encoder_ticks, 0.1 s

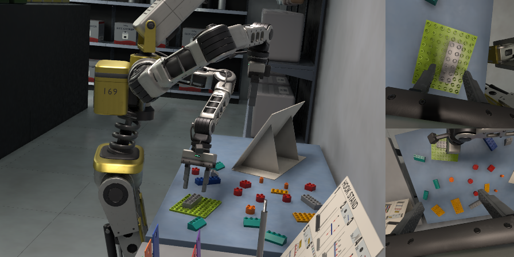R joints 132 43 -109 106 -56 94 -112, 382 -174 386, -4 1 -100, 17 99 0, 110. L joints 84 -6 -116 105 -103 52 1, 229 -123 63, -10 -23 -97, -92 40 0, 55. Torso joints 468. Base. Camera 38 -1808 675, 10 97 -23, 99 -8 7
3551,2537,805,3250,1410,3113,772,110,3003,1980,726,3237,871,2643,2060,55,468,0,0,2048

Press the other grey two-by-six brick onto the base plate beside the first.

3492,2504,770,3195,1405,3061,888,110,3041,2067,728,3337,827,2674,2219,55,467,0,0,2048
